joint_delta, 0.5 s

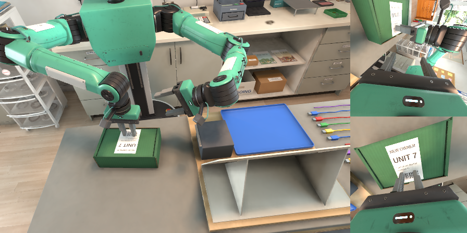R joints 107 13 -111 80 -70 77 -102, 643 -13 88, 0 0 -100, -30 -96 0, 25. L joints 81 36 -70 70 142 -90 12, 643 127 197, -40 -81 -42, -19 -37 91, 70. Torso joints 508. Base. Camera 1164 91 659, -70 9 -71, 18 98 -5

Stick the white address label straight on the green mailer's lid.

R489501497516488489517500 L499498499496500499498500 B500500500
